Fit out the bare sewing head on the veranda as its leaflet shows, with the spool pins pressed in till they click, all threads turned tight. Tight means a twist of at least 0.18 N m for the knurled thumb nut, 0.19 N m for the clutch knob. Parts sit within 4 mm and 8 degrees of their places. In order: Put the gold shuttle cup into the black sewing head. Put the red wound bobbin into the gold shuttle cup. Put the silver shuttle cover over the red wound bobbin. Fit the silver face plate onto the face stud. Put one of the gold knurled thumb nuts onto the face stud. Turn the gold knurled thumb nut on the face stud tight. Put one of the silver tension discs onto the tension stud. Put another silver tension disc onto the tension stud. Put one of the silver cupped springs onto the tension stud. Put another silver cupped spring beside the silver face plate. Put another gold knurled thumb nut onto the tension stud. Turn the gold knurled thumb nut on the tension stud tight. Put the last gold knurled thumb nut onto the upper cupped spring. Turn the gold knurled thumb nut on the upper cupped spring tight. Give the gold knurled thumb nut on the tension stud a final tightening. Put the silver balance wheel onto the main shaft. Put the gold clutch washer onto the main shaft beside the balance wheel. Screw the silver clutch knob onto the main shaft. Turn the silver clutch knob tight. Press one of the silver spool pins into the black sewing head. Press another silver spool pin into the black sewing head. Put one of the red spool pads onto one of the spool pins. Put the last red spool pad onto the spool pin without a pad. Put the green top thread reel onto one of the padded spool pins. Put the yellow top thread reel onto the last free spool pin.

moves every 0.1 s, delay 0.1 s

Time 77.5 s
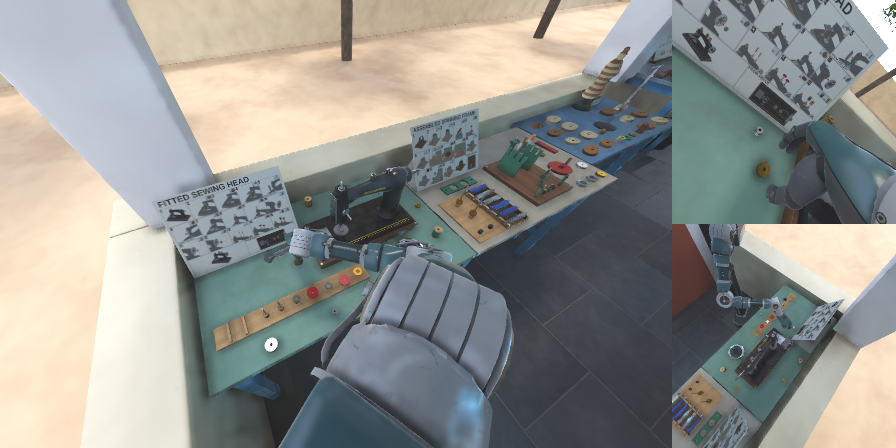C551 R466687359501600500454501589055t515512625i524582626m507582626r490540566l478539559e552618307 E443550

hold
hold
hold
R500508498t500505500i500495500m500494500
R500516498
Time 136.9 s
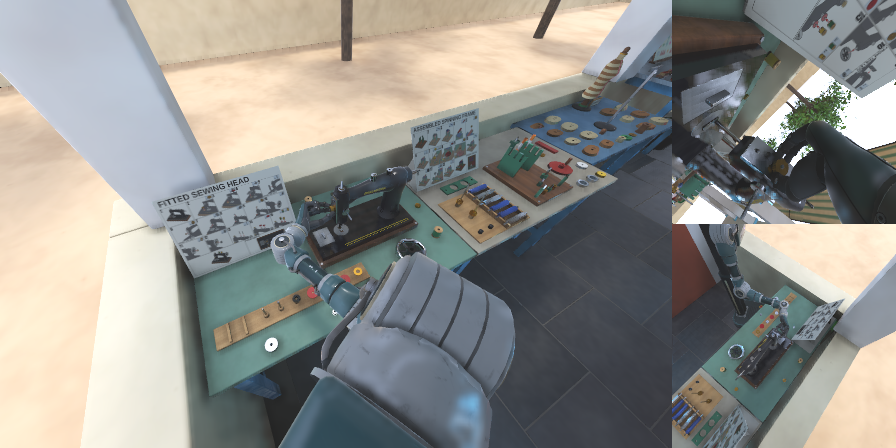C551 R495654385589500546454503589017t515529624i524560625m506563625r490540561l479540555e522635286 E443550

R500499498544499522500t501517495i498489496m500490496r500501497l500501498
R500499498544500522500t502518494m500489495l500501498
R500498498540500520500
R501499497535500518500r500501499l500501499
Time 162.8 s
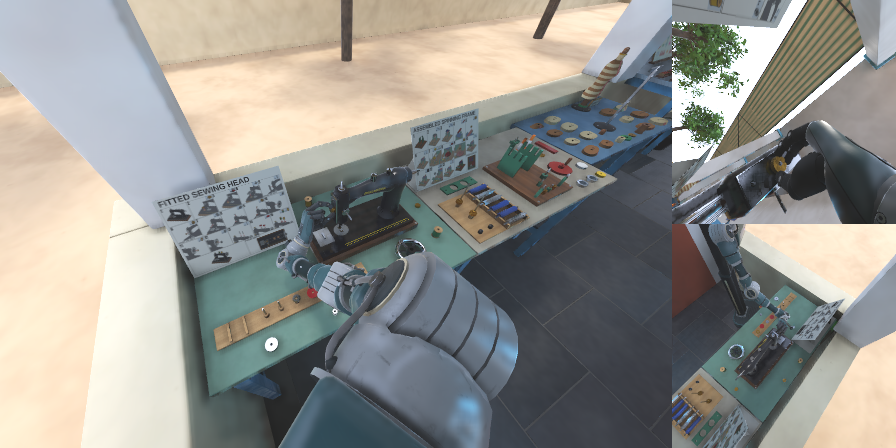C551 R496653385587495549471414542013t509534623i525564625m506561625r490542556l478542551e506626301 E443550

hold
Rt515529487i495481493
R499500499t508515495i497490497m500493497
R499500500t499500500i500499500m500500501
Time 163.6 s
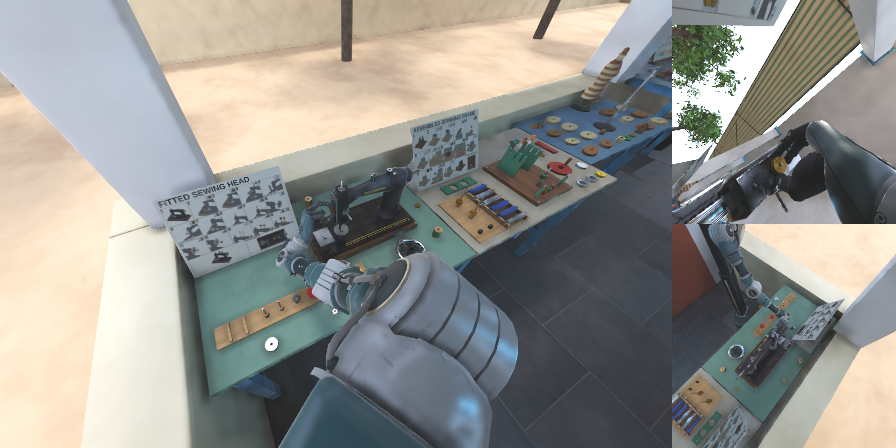C551 R496653385587495548472413541018t508531623i525566625m505563625r490543556l478542550e504626302 E443550

Rt505490500i500508500m501508499r500498504l500499503
Rt506489501i499506500m501509500
Rt505491501i499503500r500498507l501498506
Rt503498501i499500500m500502501l500499503
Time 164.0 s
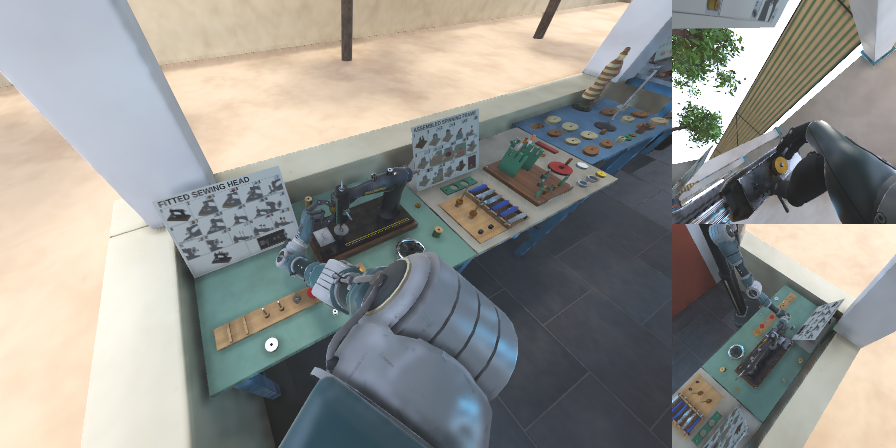C551 R496654385587495549472413541037t514521624i525573625m506573625r490541560l478540554e504626302 E443550

R499499498t501501500i499499500m500499500r500500504
R498499498498500499500r500500502l500500502
R498499498492500496500r500500502
R501499498485500492500r500500502
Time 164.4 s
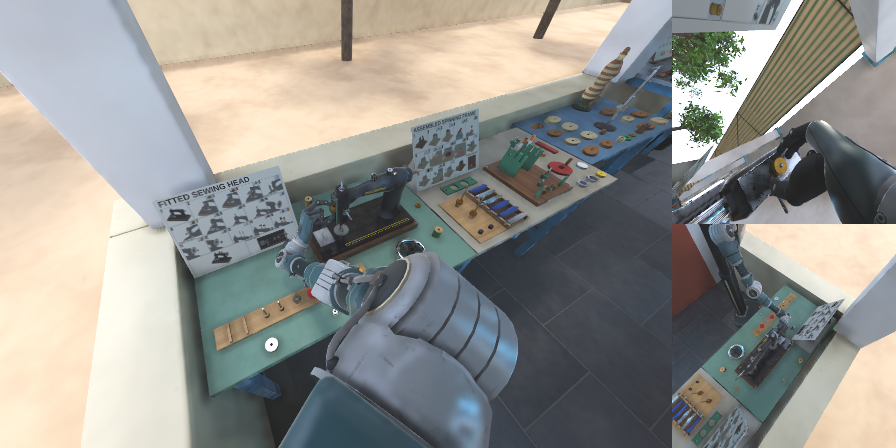C551 R495654385587495549470416545035t515522624i524572625m506572625r490540564l478540557e507627301 E443550

R502499498475500488500l501500502
R501498498467500484500
R501498498461500480500
R502499499458500478500l500499501
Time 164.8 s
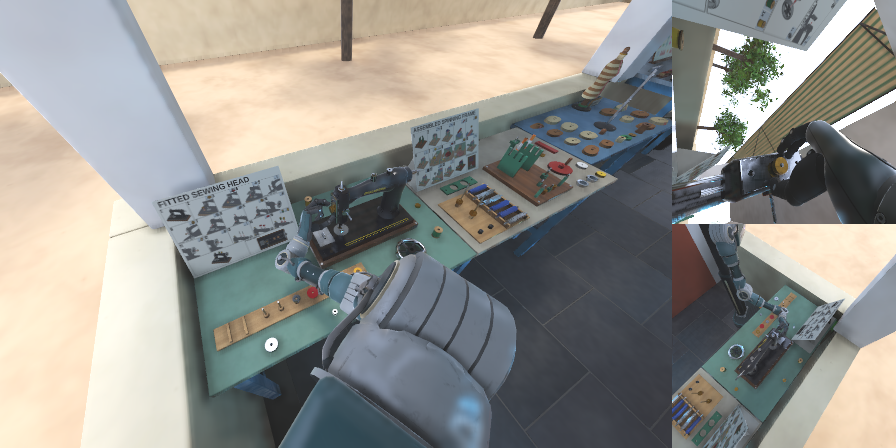C551 R495654384587498549458445572035t515522624i524572625m506572625r490541566l479540559e520631296 E443550

R502498499467499482500
R500498499484499491500
hold
R500499499500500500500
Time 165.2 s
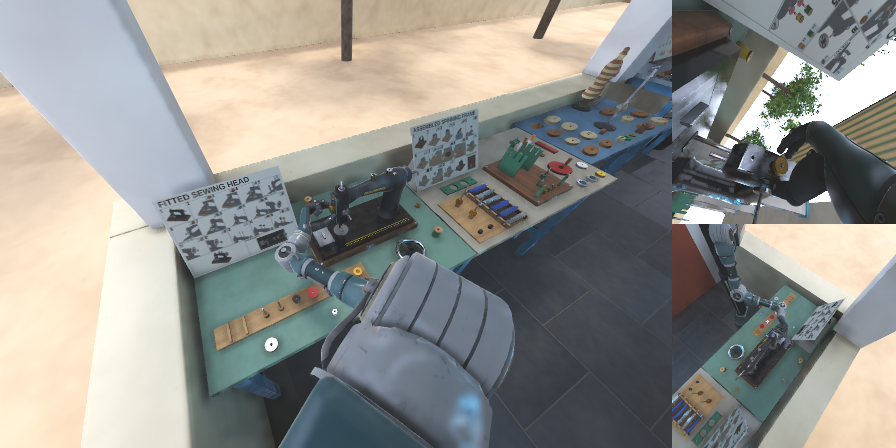C551 R495654385586499550450484585035t515522624i524572625m506572625r490541566l479539560e529633292 E443550

R501499498
hold
Rt500504500i500495500m500496500
hold
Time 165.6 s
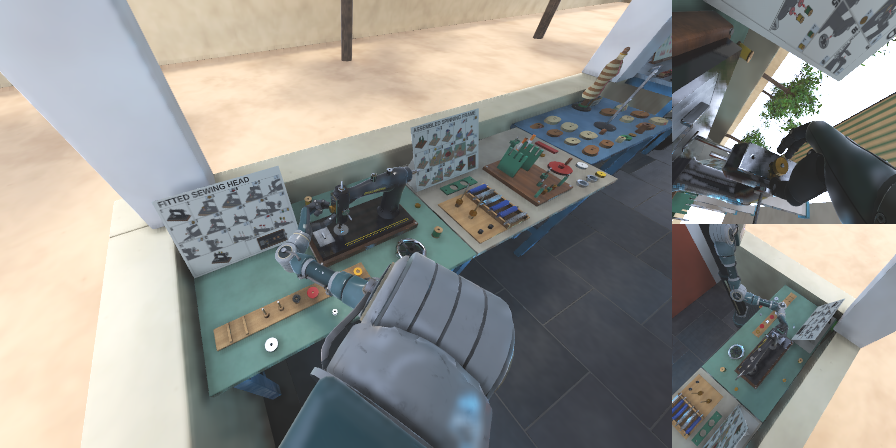C551 R496654385586499551450484585035t515522624i524572625m506572625r490541566l479539560e530633292 E443550

Rt500504500i500495500m500496500
R500499499t500504500i500495500m500496500
Ri500495500m500496500
Rt500503500i500495500m500496500
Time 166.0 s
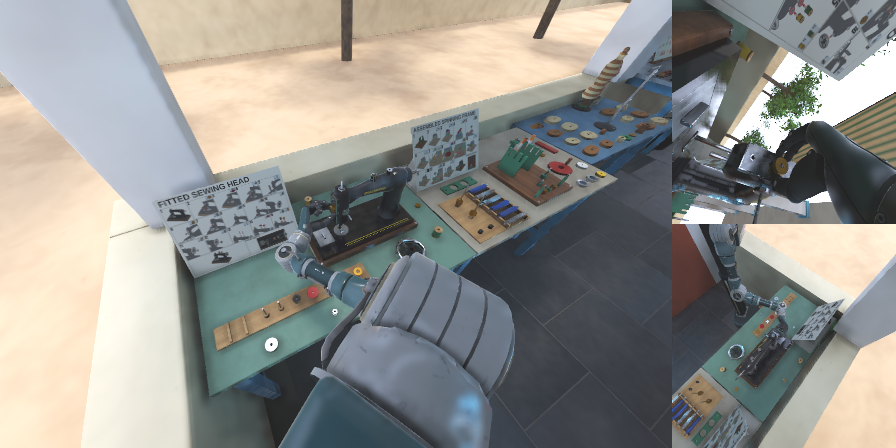C551 R496654385586499551450484585022t515528624i524564626m506566625r490541566l479539560e530633292 E443550

Rt500504500i500494500m501500500
Ri499500500m500501500
Rt501507498i499496498m500496498l500500499
Rt502518494i498490496m499490496r500500497l501500497
Rt502522492i498487495m499488495
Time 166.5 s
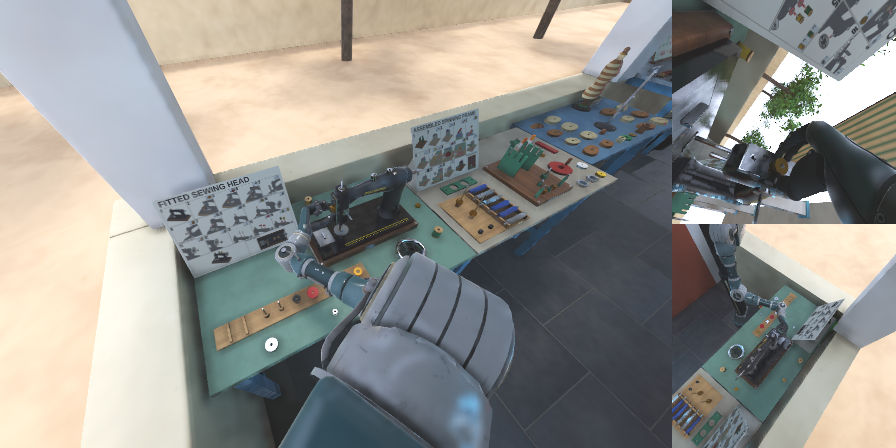C551 R496654385586499550450484585020t515529624i524563626m506566625r490541566l479539560e530633292 E443550

Rm500489496r500500497l501501497
R500499498509500504500t502522492i498488496m500488496r500500497l501501497
R500499499522500511500i498488496
R500499499531500516500t502522492i498487496m499487495r500500497l500500498
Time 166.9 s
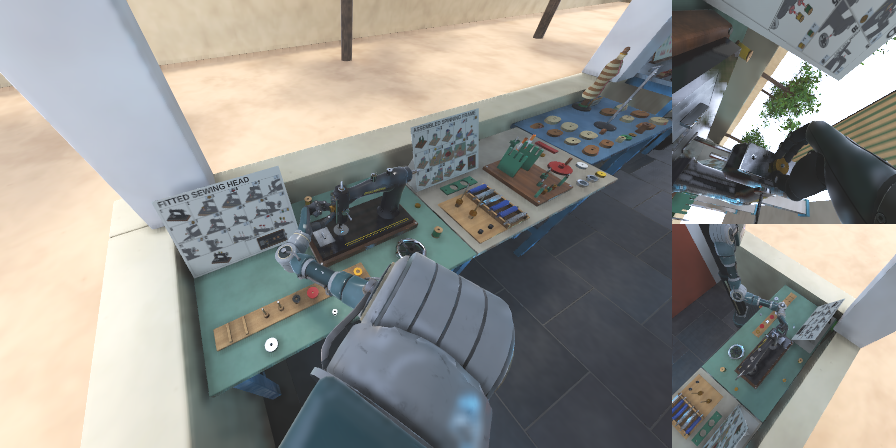C551 R496654385586498550450479584016t515531624i524561625m506565625r490540562l479540556e529633292 E443550

R500498499534500517500t503524491m499485494r500500497l500500498
R500497498527500513500t506527489i497487495m499483493l500500498
R500497498514500507500t509530488i496487495m499482492r500501497l500501498
R501497497t511530487
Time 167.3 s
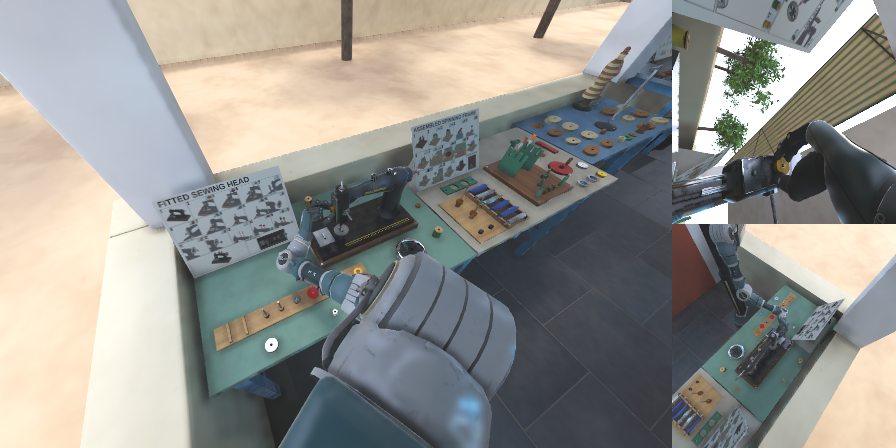C551 R496654384587496549460435565015t509532623i525559625m506565625r491540559l479540553e519631296 E443550

Ri496486494l500501499
Rt512530487r499501499l500501499
R501498498507500503500
R501498498518500509500
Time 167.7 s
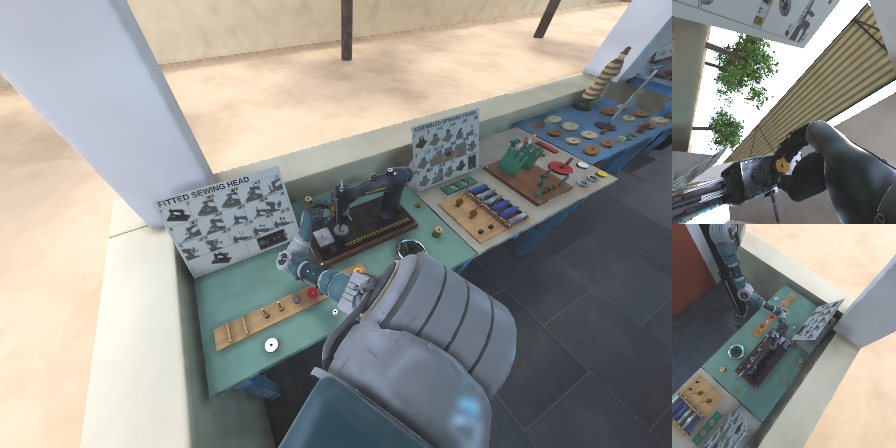C551 R496654384587496550460434564015t510532623i524560625m505565625r490541557l479541551e519631296 E443550

R500498498519500510500
hold
Rt512530487i496484494r500501499
R502497496501501501500
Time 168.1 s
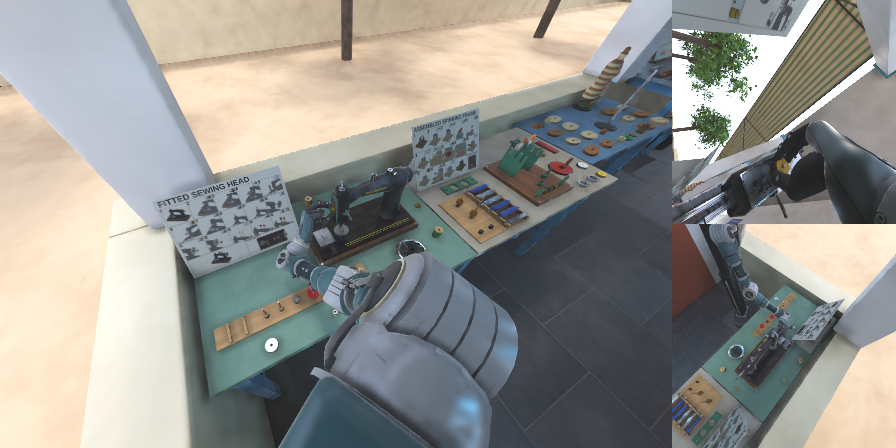C551 R495654385587495549467420550015t516532623i524559625m505565625r490542556l478541551e511628298 E443550

hold
R502497494501501500500t497520491i498487494m500483492
Rt495497501i500496498m500494497
R502500493t497487505i501502500m500503501
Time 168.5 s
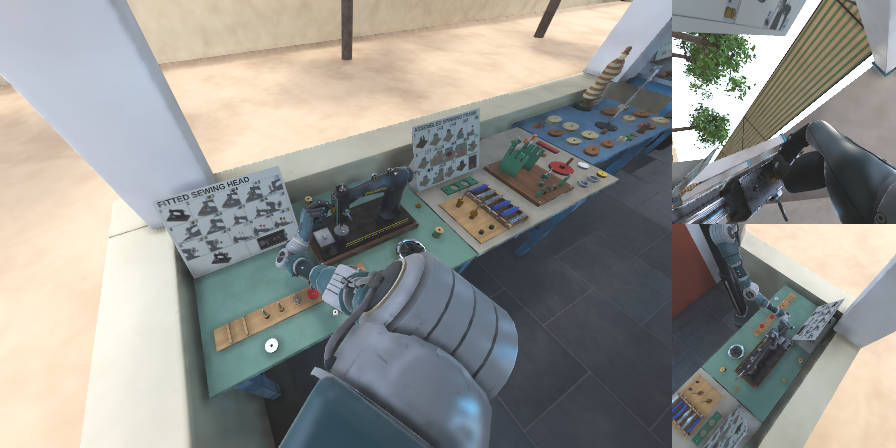C551 R495653385587495549468419549000t527550617i522556624m505561624r490543556l478542551e511628298 E443550

Rt497486506i500503501m500504501
Rt496485506i500503501m500504501
R502501495t495487504i499502500m500504500
R501501495t494486504i500503500m500504500
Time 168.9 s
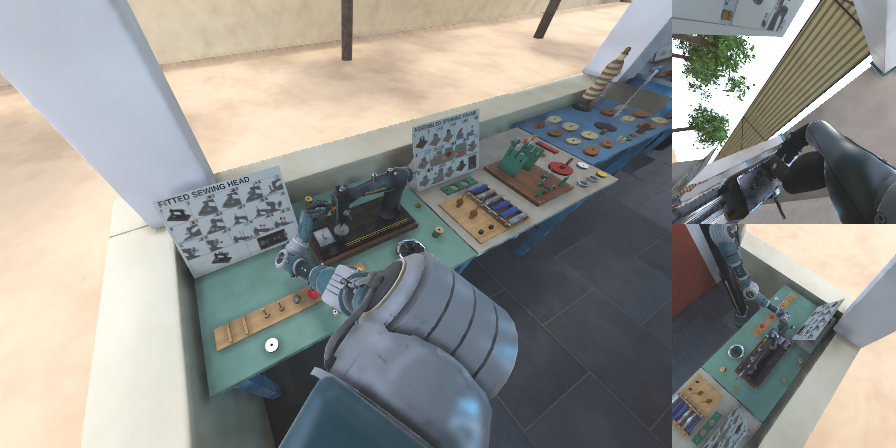C551 R495653385587495549468419548002t529546619i523560625m505565625r490543556l478542551e510628299 E443550

R497500495t491481503i500510499m500508500r500499502l501498502
R494500495t489481502i500512499m501506500r500498506l500498505
R494500496t492488502i500510500m501503500r500499505l501498505
Rt496497501i500503501r500499503l500499503
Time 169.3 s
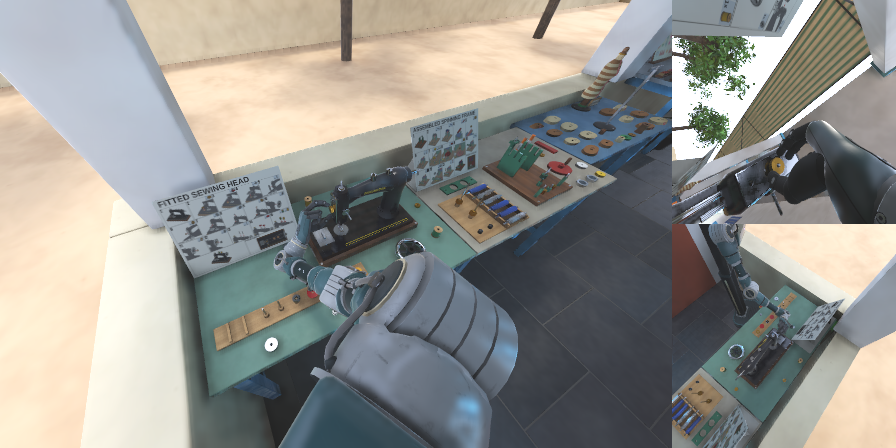C551 R493654384587495549468419549032t519524624i523570625m505573625r490541558l479540553e508628299 E443550

Ri500499501r500500502l500500502
Rt500502500r500500502l500500502
Rt500502500r500500505l501500503
R501499499497500499500t500503500i500499500m500499500
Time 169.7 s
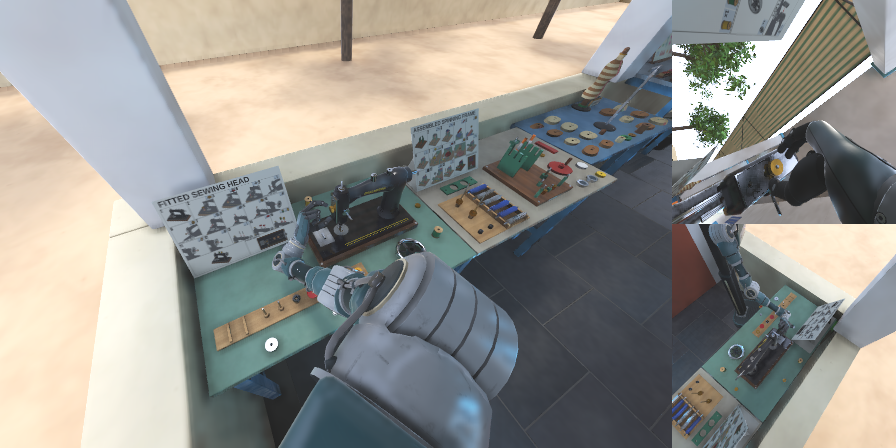C551 R492654383587495549468419549037t515521624i523573626m506573625r490541562l478539557e507628299 E443550

R502499499493500497500t500509498i500496499m500496499r500500501l500500501
R504499500483500492500t500503500i500498500m500499500r500500501l500500501
R505499500472500485500t499498500
R506498500464500481500
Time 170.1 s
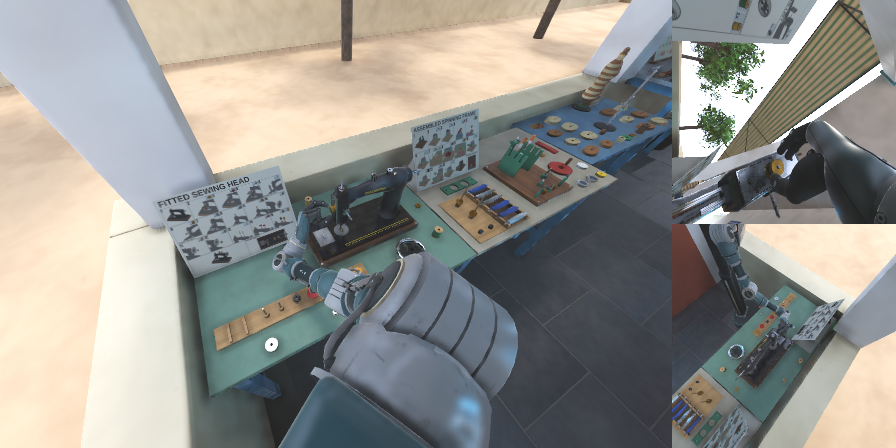C551 R493654384587497549462432563029t515527624i523570625m506570625r490540566l479539559e518631296 E443550

R505498500462500480500
R504498500469499484500t500499500
R503499500481499490500
R502499500491499495500
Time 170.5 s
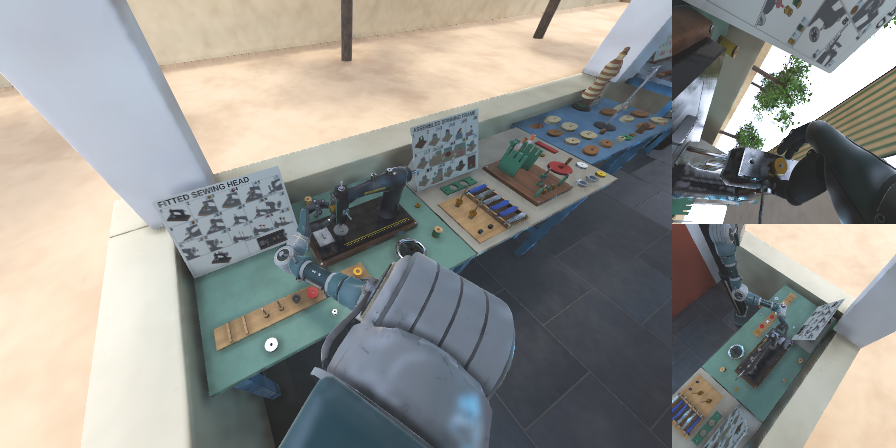C551 R495654384586498550451475584033t515523624i523571626m506571625r490540567l479539560e528633292 E443550

hold
hold
hold
hold
Rt500503500i501496500m501497500
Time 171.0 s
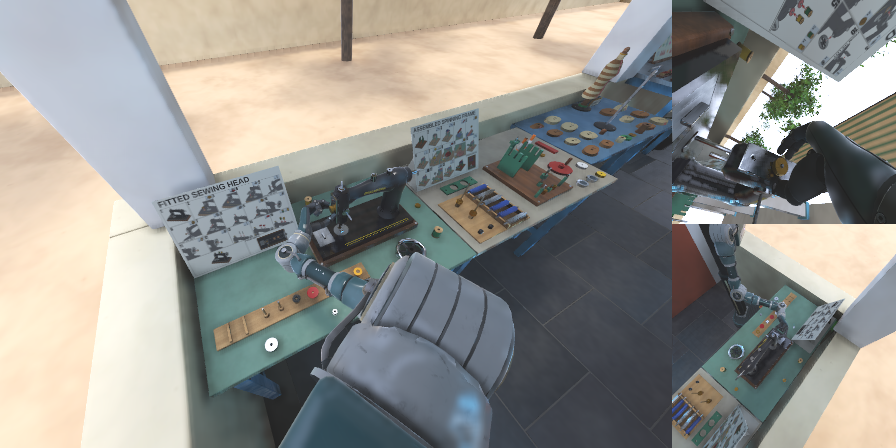C551 R495654385586499551449484585033t515523624i523571626m506571625r490540567l479539560e530633292 E443550

Rt500504500i501495500m501495500
Rt500504500i500495500m500495500
Rt500504500i500494500m500495500
Rt500504500i500494500m500495500
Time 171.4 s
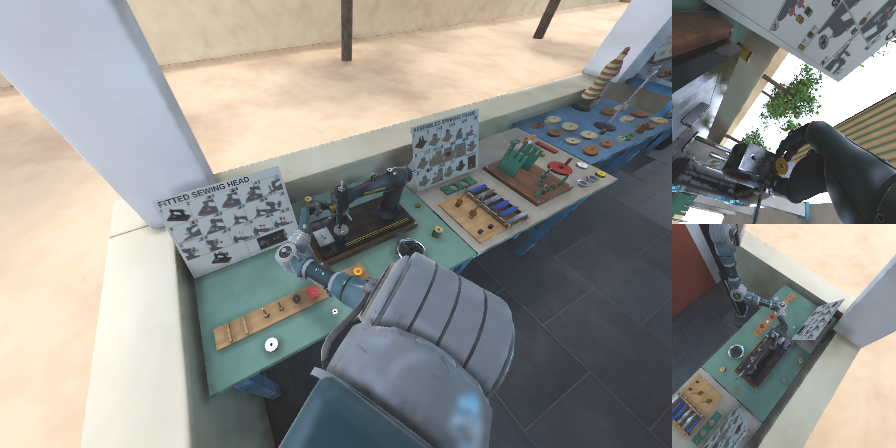C551 R495654385586498551449484585023t515527624i524565626m506566625r490540567l479539560e530633292 E443550

Ri500494500m500499500
Rt500501500i500498500m500499500
Rt501513496i498493497m499493497r500500498l500500498
Rt502525491i498488495m499487494r500500497l501500497
Rt502523492m499488495
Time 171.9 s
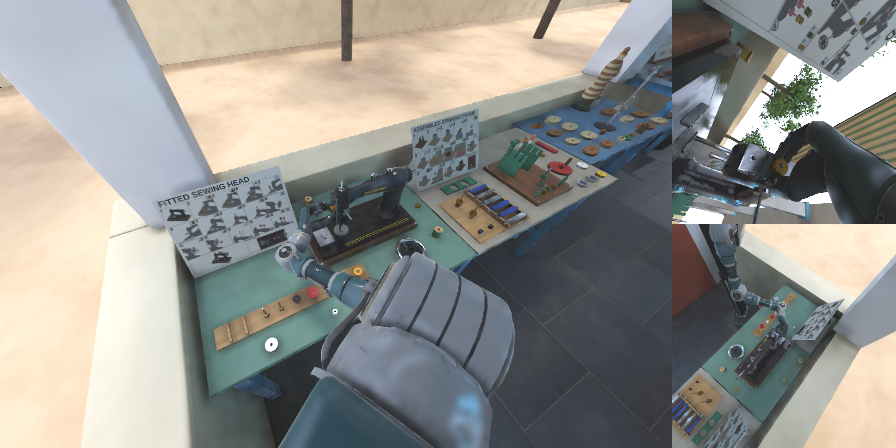C551 R496654385586499551449484585017t515530624i524561625m506564625r490540565l479539558e530633291 E443550

R500499498503500502500i498488496m500488495r500500497l501501497
R500499499513501507500r500500497
R500499499523501512500r500500497l501500498
R501498498528500513500t501524491i497488495m499486494r500500497l500500498
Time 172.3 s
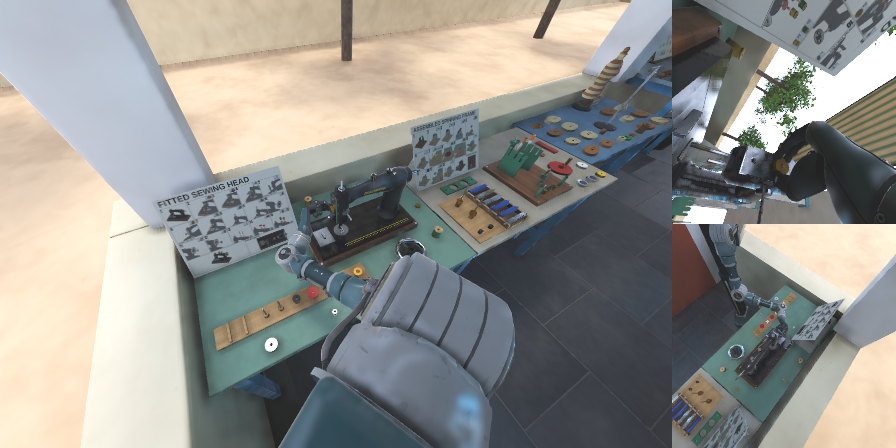C551 R495654385586498550452471583016t516531624i524560625m506564625r490540562l479540555e528633292 E443550

R501497498527500513500t503527489i497487495m499484493l500500498
R501495497522500511500t505530488i497486495m499481492r500501497l500500498
R501494495517500508500l500501498
R502494495510500505500t509530487i498488495m498480491r500501498
